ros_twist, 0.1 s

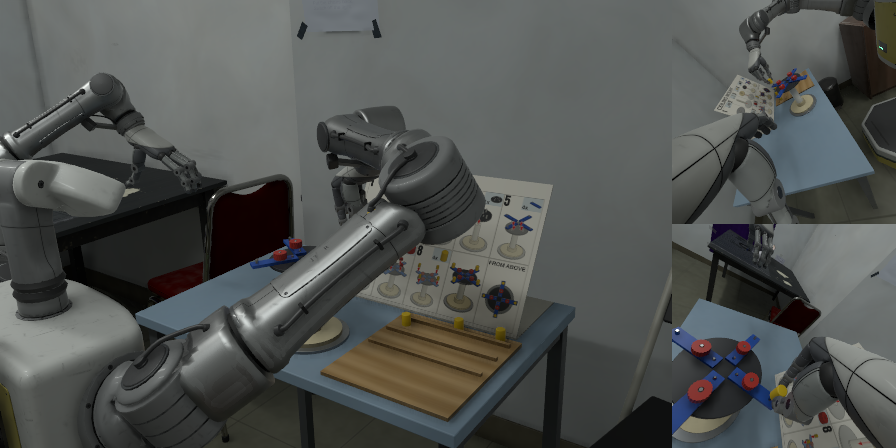R 633 -8 204, -1 0 -100, 42 91 0, 4, tips 16 37 134, 17 66 135, 7 49 68, -11 46 60. L 509 448 235, 0 0 -100, -36 93 0, 104, tips 6 35 118, 25 -136 118, 7 -137 118, -12 -138 114. Base. Camera -252 -830 611, 68 66 -31, 68 -73 -5

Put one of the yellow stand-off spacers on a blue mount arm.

right_twist: {linear: {x: -0.001, y: -0.002, z: -0.018}, angular: {x: 0.00, y: 0.00, z: 0.00}}
right_gripper: {position: 0.000}
right_thumb: {thumb_x: 0.000, thumb_y: 0.000, thumb_z: 0.000}
right_index: {index_x: 0.000, index_y: 0.000, index_z: 0.000}
right_middle: {middle_x: 0.000, middle_y: 0.000, middle_z: 0.000}
right_ring: {ring_x: 0.000, ring_y: 0.000, ring_z: 0.000}
left_twist: {linear: {x: 0.000, y: 0.000, z: 0.000}, angular: {x: 0.00, y: 0.00, z: 0.00}}
left_gripper: {position: 0.104}
left_thumb: {thumb_x: 0.000, thumb_y: 0.000, thumb_z: 0.000}
left_index: {index_x: 0.000, index_y: 0.000, index_z: 0.000}
left_middle: {middle_x: 0.000, middle_y: 0.000, middle_z: 0.000}
left_ring: {ring_x: 0.000, ring_y: 0.000, ring_z: 0.000}
cmd_vel: {linear: {x: 0.000, y: 0.000}, angular: {z: 0.00}}
